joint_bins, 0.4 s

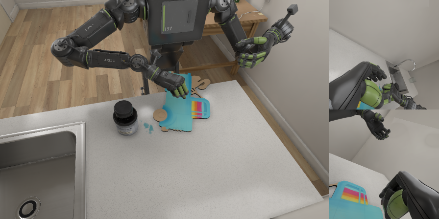R joints 56 61 -73 133 29 -28 42, 423 -66 108, 36 40 -84, 53 66 54, 0, tips 21 44 80, 17 48 125, 6 44 75, -10 40 66, -22 39 60. L joints 25 32 9 124 94 -77 75, 406 136 292, -19 -98 -6, -96 18 22, 38, tips 16 -26 123, 21 -77 125, 4 -82 125, -12 -85 122, -27 -87 109. Torso joints 462. Camera 886 -292 662, -59 19 -78, 26 97 4

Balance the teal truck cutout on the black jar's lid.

139 159 140 125 130 131 150 0 128 128 128 128 128 128 128 128 128 128 128 128 128 128 128 53 127 172 159 138 116 150 157 128 133 128 128 126 128 128 128 128 128 128 128 128 128 128 129
